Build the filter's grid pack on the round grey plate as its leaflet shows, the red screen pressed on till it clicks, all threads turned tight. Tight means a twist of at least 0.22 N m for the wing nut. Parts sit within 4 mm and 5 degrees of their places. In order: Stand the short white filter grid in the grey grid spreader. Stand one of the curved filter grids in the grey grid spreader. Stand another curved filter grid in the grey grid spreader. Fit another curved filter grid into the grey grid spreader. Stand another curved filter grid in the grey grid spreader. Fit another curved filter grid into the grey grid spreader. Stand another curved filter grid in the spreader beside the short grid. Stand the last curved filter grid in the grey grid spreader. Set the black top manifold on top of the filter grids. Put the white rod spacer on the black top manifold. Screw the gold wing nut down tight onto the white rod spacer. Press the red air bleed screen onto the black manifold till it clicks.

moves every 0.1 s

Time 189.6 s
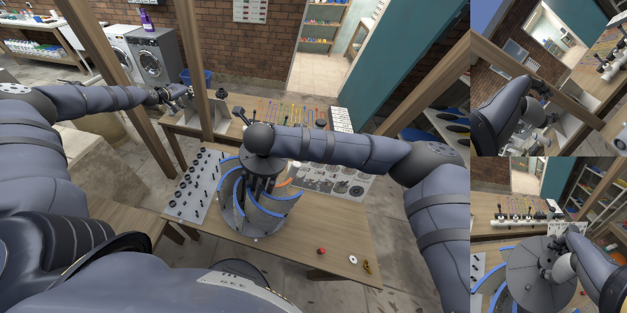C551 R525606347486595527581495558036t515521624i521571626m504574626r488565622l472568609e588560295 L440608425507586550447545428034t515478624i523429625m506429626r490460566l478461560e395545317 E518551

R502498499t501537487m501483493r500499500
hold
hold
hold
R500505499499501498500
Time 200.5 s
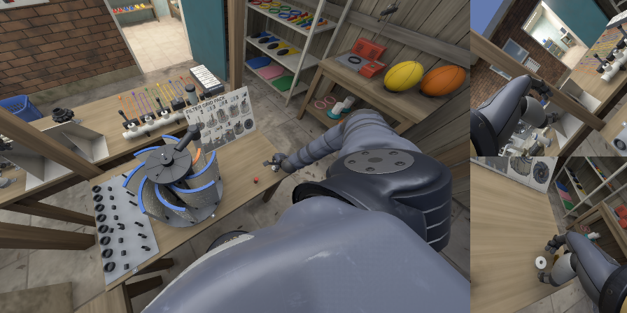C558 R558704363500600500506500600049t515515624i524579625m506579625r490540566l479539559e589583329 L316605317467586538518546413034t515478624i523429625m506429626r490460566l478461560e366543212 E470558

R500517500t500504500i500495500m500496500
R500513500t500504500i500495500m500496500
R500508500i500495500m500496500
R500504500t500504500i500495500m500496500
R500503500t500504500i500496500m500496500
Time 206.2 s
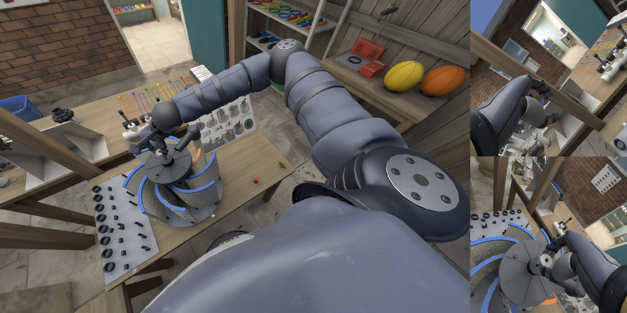C558 R432617329497600495411499546024t515527624i524565625m506565624r490543556l478542551e530551348 L316605317467586538518545413034t515478624i523429625m506429626r490460566l478461560e366543212 E470558

R500512500500500501500
R500513500
R500515500
R500515500
R500513500
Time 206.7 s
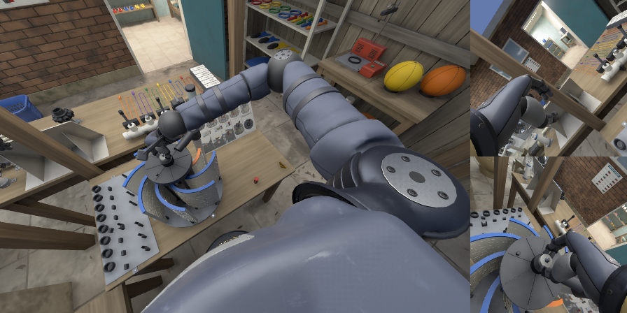C558 R432624329496600495411499546024t515527624i524565625m506565624r490543556l478542551e530556348 L316605317467586538518546413034t515478624i523429625m506429626r490460566l478461560e366543212 E470558

R500508500t503514497m499496500
hold
hold
hold
Rt502510498i499494499m500497499
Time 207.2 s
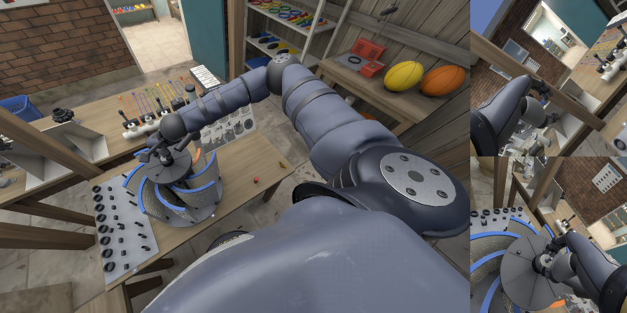C558 R432626329496600496411498546023t515526624i523565625m505565625r490543556l478542551e529557348 L316605317467586538518546413034t515478624i523429625m506429626r490460566l478461560e366543212 E470558

R500501500t501504499i500498499m500499499
Rt500499500i500501500m500501500
Rt500498500i500502500m500503500
Rt500497500i500503500m500504500
Rt500496500i500504500m500505501
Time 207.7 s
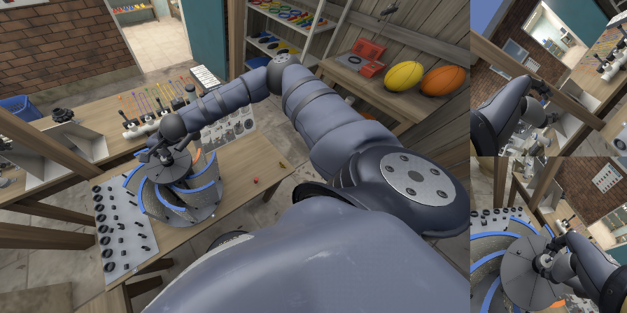C558 R432626329496600496411498546030t515523624i524568625m505567624r490543556l478542551e530557348 L316605317467586538518545413034t515478624i523429625m506429626r490460566l478461560e366543212 E470558

Rt500491500i500509500m500512501r500500503l500499504
Rt500494500i500508500m501513501r500499503l500499503
Rm501512500r500498507l501498506
R500500501m501502500r500499503l501499503
Rm500498500r500500502l500500503e502504500
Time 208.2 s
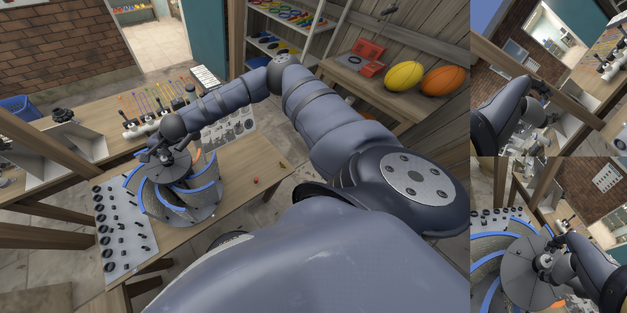C558 R432626329496600496411499546047t515517624i524577625m507580625r490541562l478539557e530558348 L316605317467586538518545413034t515478624i523429625m506429626r490460566l478461560e367543212 E470558

Rr500500502l500500502e505515499
Rm500498500l501499502e506525497
Rr500500502l501500501e506527496
Rr500500502l501500501e505523496
hold
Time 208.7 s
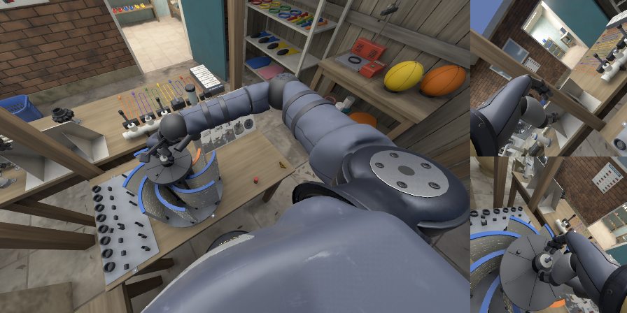C558 R432626329496600495411499546046t515516624i524577625m506577625r490541565l479539559e532568346 L316605317467586538518545413034t515478624i523429625m506429626r490460566l478461560e366543212 E470558

hold
Rr500499501
hold
hold
R500489500
R503479500500501500500
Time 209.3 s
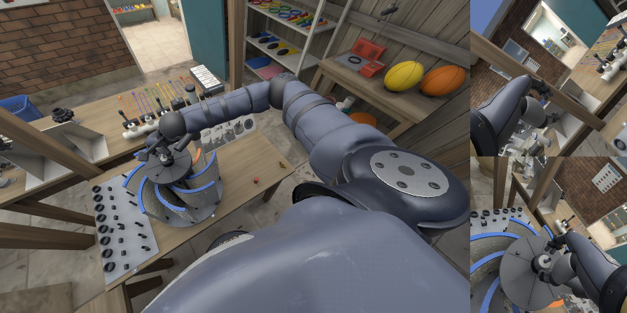C558 R432623329496600496411498546046t515516624i524577625m506577625r490540566l479539559e533568346 L316605317467586538518545413034t515478624i523429625m506429626r490460566l478461560e367543212 E470558

R515482505501506501500
R529494510502512502500
R539508514503516503500
R544518516504517504500
R546524517504518504500
